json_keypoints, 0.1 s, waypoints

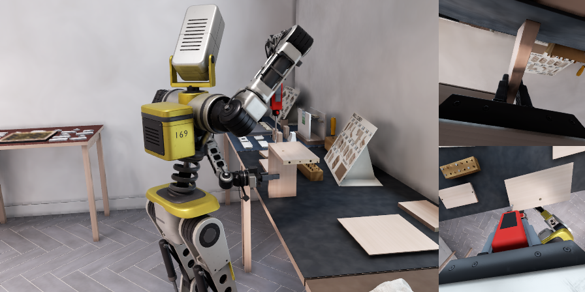R 416 -17 1222, 1 2 -100, -52 -85 -2, 42. L 418 -15 896, 85 -53 3, 53 85 0, 16. Base. Camera -685 -1105 1432, 58 77 -25, 80 -61 -3
{"right": {"points": [415.1, -19.2, 1342.0, 432.0, 9.2, 1222.6, 399.9, -43.6, 1221.5]}, "left": {"points": [316.4, 48.7, 892.5, 427.7, 0.5, 895.9, 408.8, -29.8, 895.9]}, "base": [0.0, 0.0, 0.000]}

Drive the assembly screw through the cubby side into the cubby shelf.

{"right": {"points": [416.1, -19.6, 1330.4, 429.5, 4.3, 1210.7, 402.5, -40.1, 1210.1]}, "left": {"points": [315.8, 48.6, 892.0, 422.9, -6.4, 895.2, 412.3, -23.4, 895.3]}, "base": [-0.2, 0.0, 0.000]}
